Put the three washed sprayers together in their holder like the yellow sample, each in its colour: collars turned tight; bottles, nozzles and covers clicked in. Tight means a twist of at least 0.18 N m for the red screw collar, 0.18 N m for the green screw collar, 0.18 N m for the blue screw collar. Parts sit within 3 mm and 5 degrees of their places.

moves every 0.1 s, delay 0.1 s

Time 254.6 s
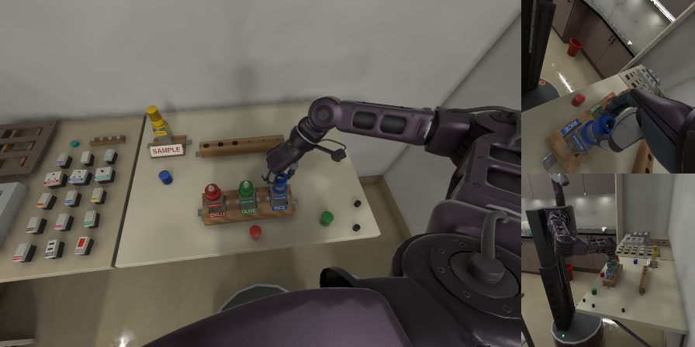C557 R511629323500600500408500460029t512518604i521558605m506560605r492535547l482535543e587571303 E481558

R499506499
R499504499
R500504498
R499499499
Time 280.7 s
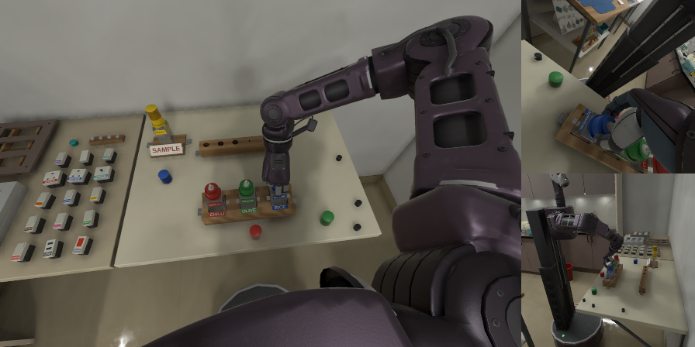C557 R511632324502598520489520403030t513518604i520559605m505561605r492534551l482533546e561549321 E481558

R498500500500562500500r500500498l500500498
R498500501500562500500e531505484
R499499501500562500500
R499500501500560500500r500501498l500501499e526505484
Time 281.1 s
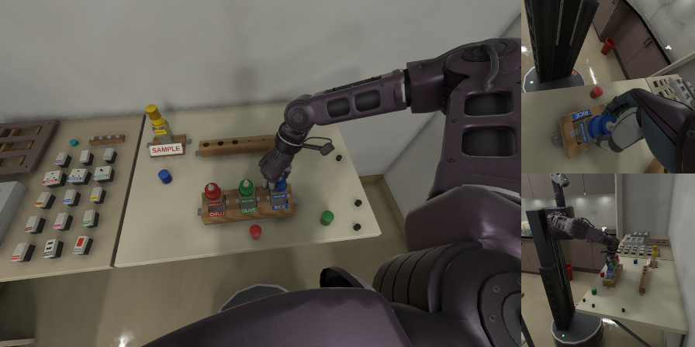C557 R511633324517598512419521445030t513518604i520559605m505561605r492534549l482533544e574553315 E481558

R499500500500558500500
R500500500500556500500
R500499501500557500500
R500500501500558500500e512522489
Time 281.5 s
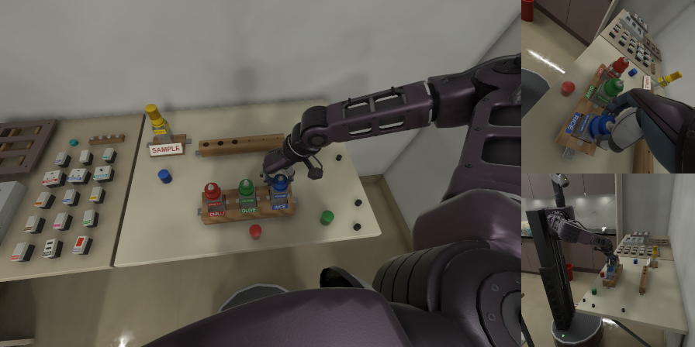C557 R511632324520598496404521519030t513518604i520559605m505561605r492535548l482534544e582554310 E481558

R500500501500561500500
R501500501500563500500r499501499l500501499
R501499501500563500500e486512509
R500500500500563500500e477503517
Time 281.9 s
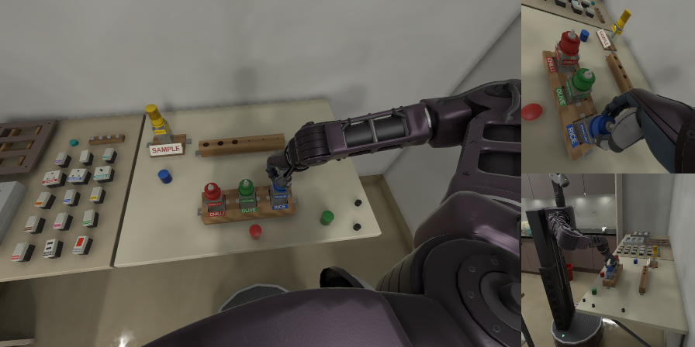C557 R511633324511598482450521584030t512518604i520559605m505561605r492535547l482535543e584562308 E481558

R500500499500562500500e465487525
R500500498500562500500e451467531
R501500499499562499500
R502499500500549498500e454464520
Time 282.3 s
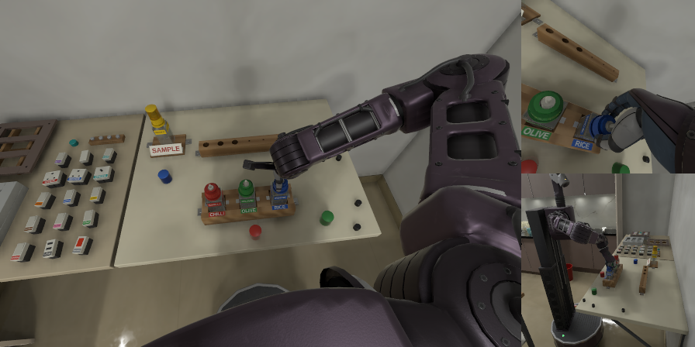C557 R511633324490598481540521589030t512518604i520559605m505561605r491536547l482535543e566555319 E481558

R501499499500525499500
hold
R501500498499501500500
R500499499
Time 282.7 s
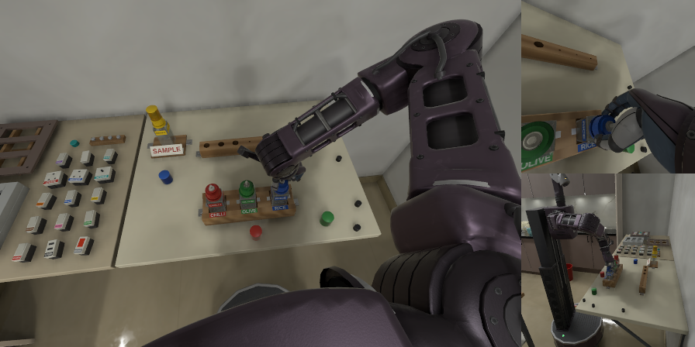C557 R512634324487598484558521578030t512518604i520559605m505561605r491536547l482535543e560551322 E481558

hold
Rt500509498i500496499m500494498
Rt500503500i500499500m500498500e498496500
R499499499500494500500t500499500i500501500m500501500
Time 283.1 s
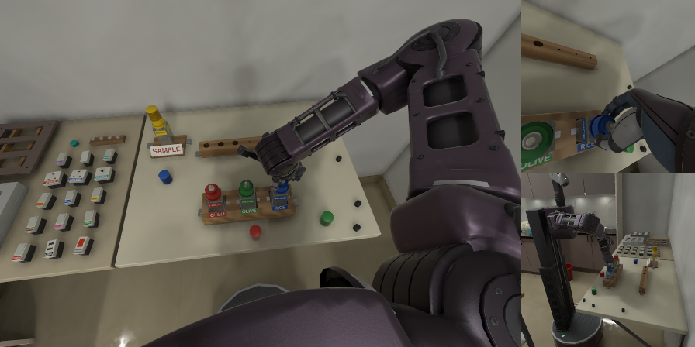C557 R512634324488598483559521578030t512517604i520559605m505561605r491536547l482535543e560550322 E481558

R498499499500474500500t500497500i500504500m500504500e506490497
R498499499500453500500t500495500i500507500m500506500
R497499499500442500500t500494500i500507500r500498502l500499501e533501487
R498500498500440500500t500496500r500499505l501498504e546518480
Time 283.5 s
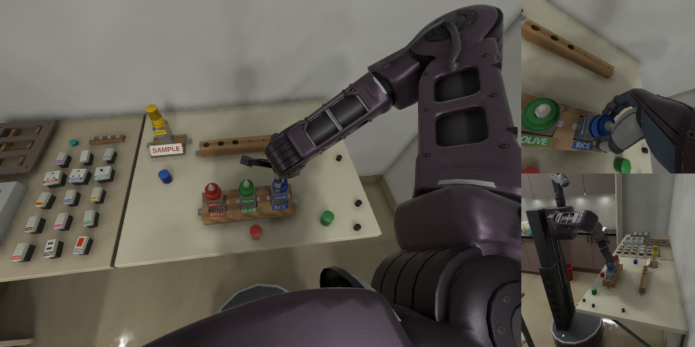C557 R512633324496598479520521596039t512513604i520564606m505566606r491535547l482535543e562546321 E481558

R498500498500440500500t500499500i500502500r500499504l500499503e549525476
R498499499500440501500l501499505e541521476
R498499499500439501500t500501500r500500502e530514479
R497499498501440501500l501499503
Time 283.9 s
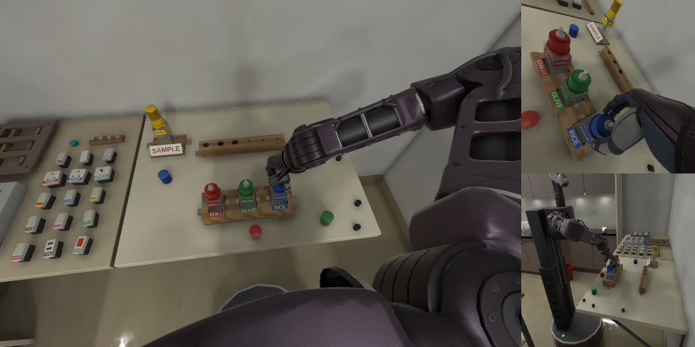C557 R511633324513598482443522579044t512511604i520567606m505567606r491534551l482533547e578553312 E481558

R498499498501443501500r500500502
R498500499500447501500r500500502l500500501
R499500500500449500500l500500501e489490507
R499500499501451500500r500500502e495505504
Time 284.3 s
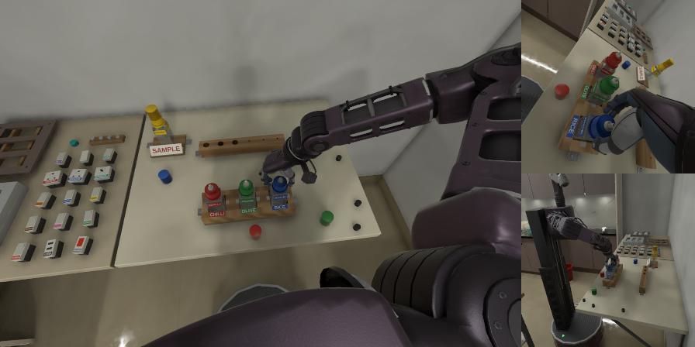C557 R511633324520598496404521517044t513511604i520567606m505567606r491534554l482533549e580551311 E481558

R500499497500450500500
R500499497500445500500
R500499497500440500500
R499500497500438500500
